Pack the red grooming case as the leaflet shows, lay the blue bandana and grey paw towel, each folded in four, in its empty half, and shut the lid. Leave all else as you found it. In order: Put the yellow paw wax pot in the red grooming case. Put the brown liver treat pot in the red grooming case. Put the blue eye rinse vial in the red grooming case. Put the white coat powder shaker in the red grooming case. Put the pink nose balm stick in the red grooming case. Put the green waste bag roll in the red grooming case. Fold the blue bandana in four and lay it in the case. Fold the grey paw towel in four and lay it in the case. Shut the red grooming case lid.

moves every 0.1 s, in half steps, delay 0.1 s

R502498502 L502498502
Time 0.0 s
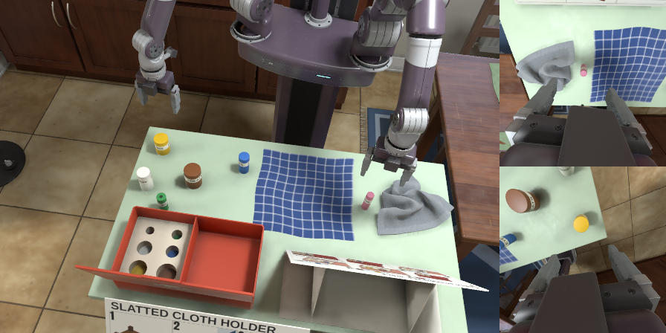C555 R439745478500600500404500529094e470632505 L596743416500600499405500530094e597632460

B502497497
B507488490
B514475482
B520464473
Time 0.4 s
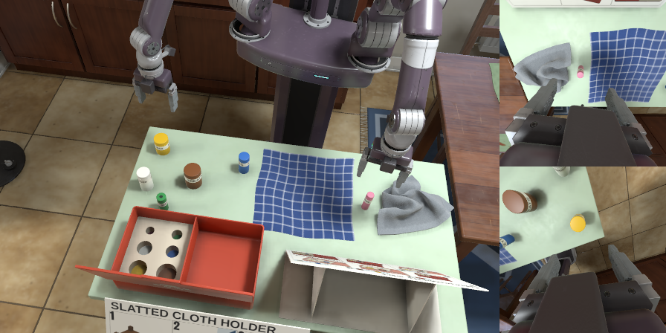C555 R433744481499600500405499532094e463632506 L589743414499600499406500533094e588632457

B525456466
B528450462
B529448461
B528449461
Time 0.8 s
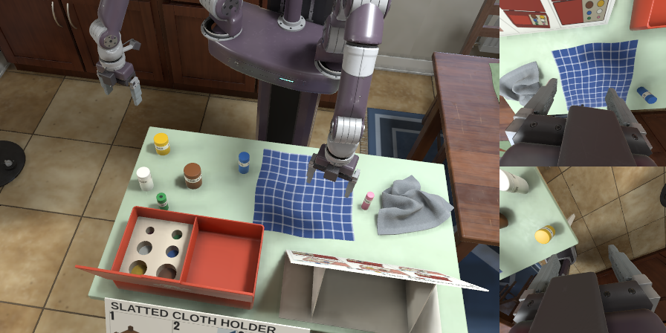C555 R401745490500600501409500542094e436632512 L549743406500600500410500543094e555632450

L502498504 B525454465
B521461470
B516471478
B510482486
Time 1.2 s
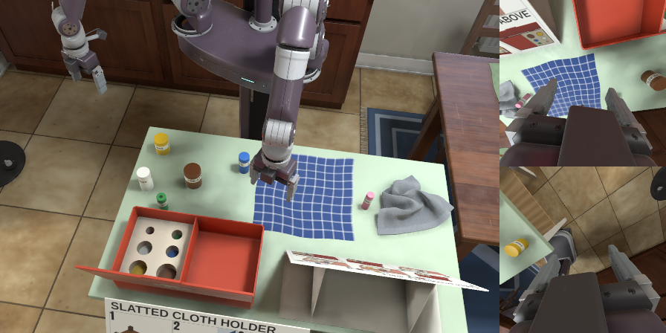C555 R378745501500600500414500551094e415632520 L516743404501600499414501551094e528631447

hold
hold
hold
hold
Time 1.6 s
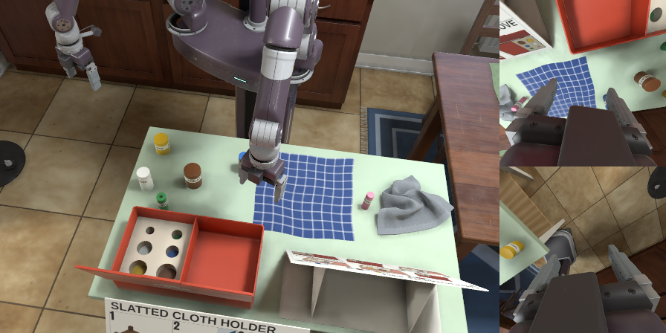C555 R377744502500600501414499551094e414632521 L515743404500600500415500552094e525632447

hold
hold
hold
hold
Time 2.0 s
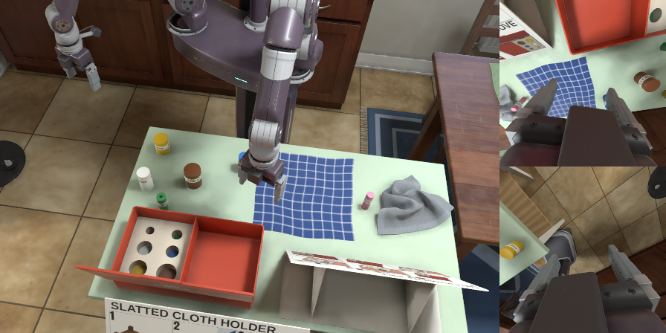C555 R376745502500600501414500551094e413632521 L514743404500600499415500552094e525632446

L485504519496506502500
L460510538492512504495
L439512557488516505500
L424516570486522507497
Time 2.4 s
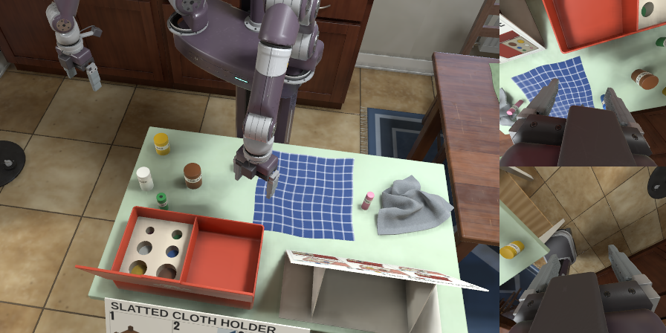C555 R377745502500600501414500551094e413632521 L506745411498600494419502558089e521630451

L418518576484526509500
L418518578485528511497
L420518576487530513500
L418518576487530515497
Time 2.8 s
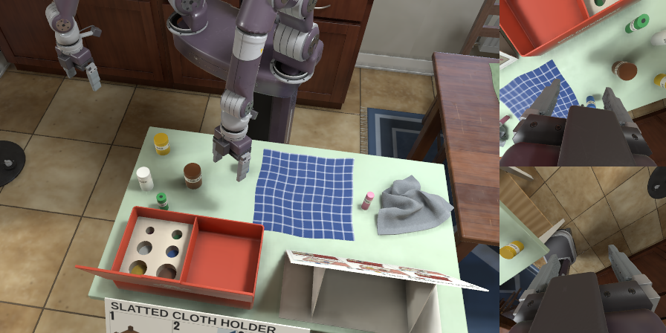C555 R376745502500600501414500551094e413632521 L488750427488598484433504574083e512630459

L414518580489532515500
L412516582491532518496
Re498500500 L412514582493532518500e524554583
Re496500500 L418514578495530518497e517550563
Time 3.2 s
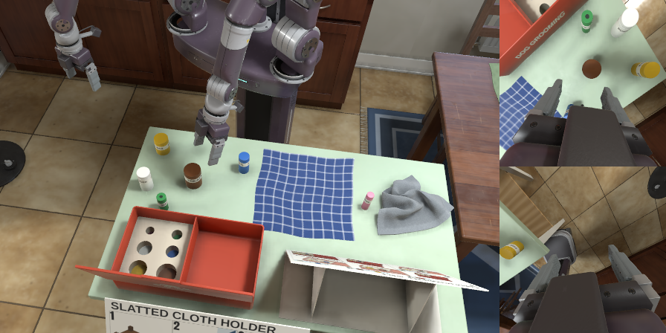C555 R377745503500600500414500551094e413632521 L470754445473594481451504587076e511638475

L439510555497522514500
L462502532499512510500
L477498521500508506500
Re498500500 L481500519500508506500e502510508
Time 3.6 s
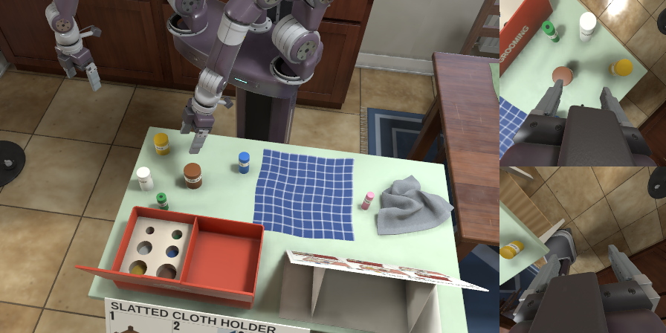C555 R376745502500600501414500551094e413632521 L460756453465592482461503592073e512644481

Re496500500 L479502519500508506500e500510508
Re496498500 L481502521500506506500e498510506
L481502519500506506500e496506506
Re498500500 L483502517500508506500e496508504
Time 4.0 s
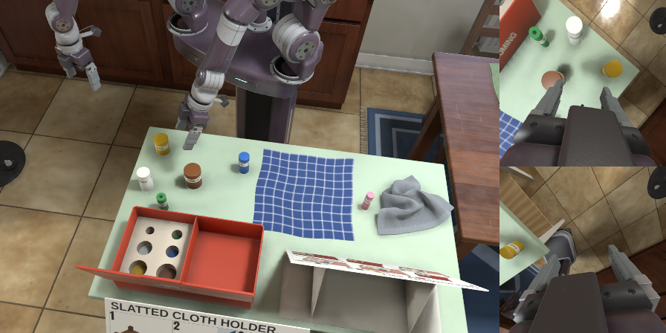C555 R376745502500600500414500551094e413631520 L456757458461591484466502594073e512646482

Re496500500 L479506523500508506497e496512506
Re496498500 L466510534500510508500e491520512
Re496498500 L456514546499514512500e491528516
Re496498500 L454516548499514512500e489534515
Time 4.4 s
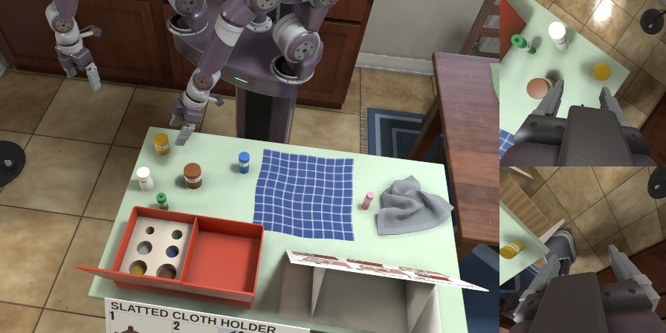C555 R376745502500600500414500551094e412631520 L448760465455588487473501596070e510651485

Re496498500 L460524542502510508500e479532511
Re498498498 L468530534e470530504
L483520519502502500500e476516501
Le488504499
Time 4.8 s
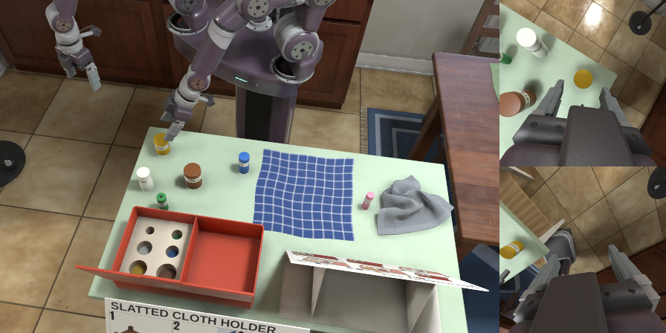C555 R376745502500600500414500551094e412631520 L441765472452587490478499597070e506657487

L502500502
hold
hold
hold
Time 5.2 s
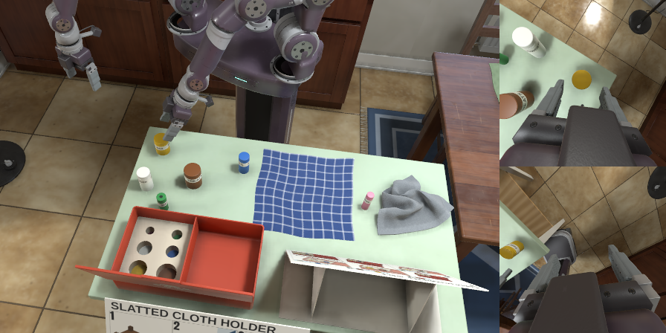C555 R376745502500600500414500551094e412631520 L441765472452587490478499598070e505657487

hold
L496514500498510502500
L488532495498520502500
L480546491498528500500
Re500500498 L476552491500532500500e448540465
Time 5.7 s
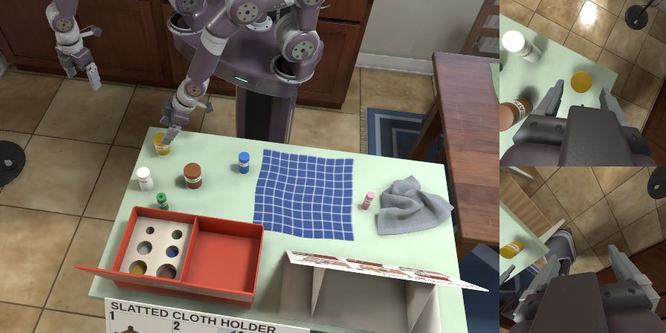C555 R376745502500600500414500551094e412631520 L438771471451587495491500600070e497660482

L482544495500522502500
L492526500500508502470
L500510502
L502502500
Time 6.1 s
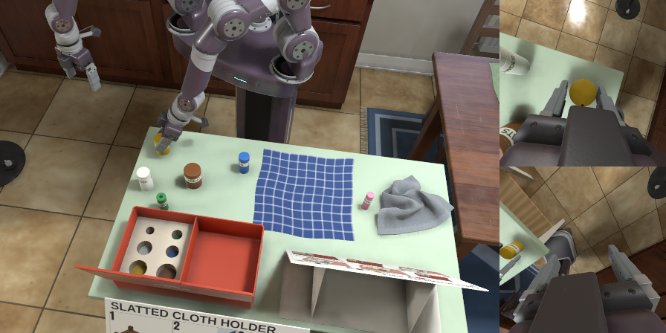C555 R376745502500600500414500551094e412630520 L435778470450587500501500600045e492666479

L502500500
hold
L502500500500500500494
hold
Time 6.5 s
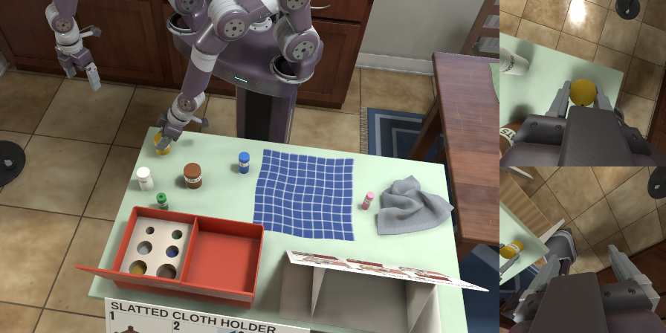C555 R376745502500600500414500551094e412631520 L435778470450587501501500600045e492666479

hold
L502472500
Re500500502 L502440498500498500500e520452507
Re502500500 L501410490500496500500e520424503
L501396476500494500500
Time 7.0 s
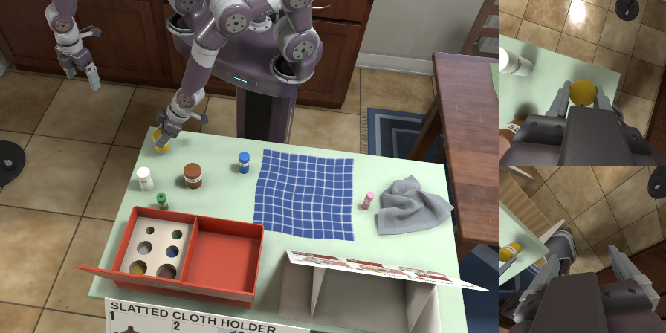C555 R376745502500600500414500551094e412631520 L435770470450587500500500600045e495656480

L501408444500486500500
L500434412500476500500
L500462388500472500500
L500484378500470500500
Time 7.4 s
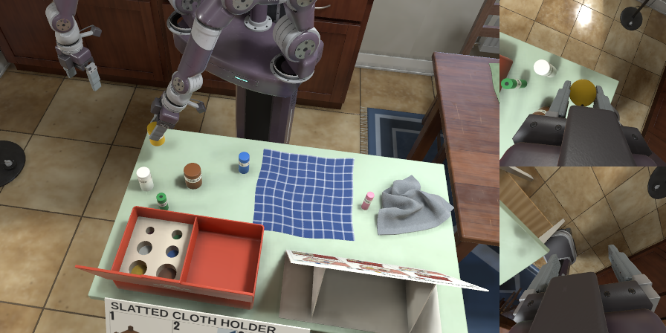C555 R376745502500600500414500551094e412631520 L434753455450587494487500599045e495643473

L500494374498470500500
L502496376498472500500
L502494376498474502500
L502494376498474502500
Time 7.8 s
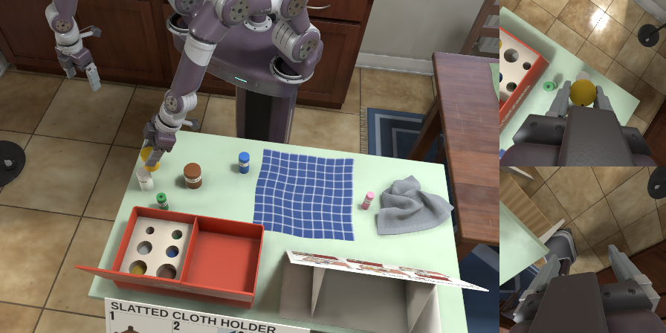C555 R376745502500600500414500551094e412631520 L434752428453587484467499594045e492644458

L502496376498476500500
L500496376498478500500
L500496382498478502500
L502496390498478502500
